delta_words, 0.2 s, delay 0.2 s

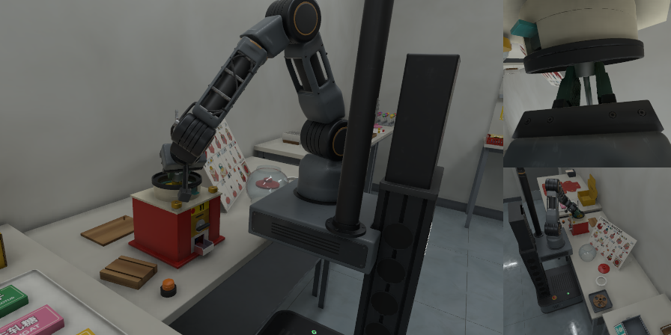R -178 254 800, -35 63 69, -89 1 -45, 25. Base. Camera 464, 2 29 96, 100 -5 0

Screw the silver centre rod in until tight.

R up 1 near 2 cw 8 close 24 B500500500
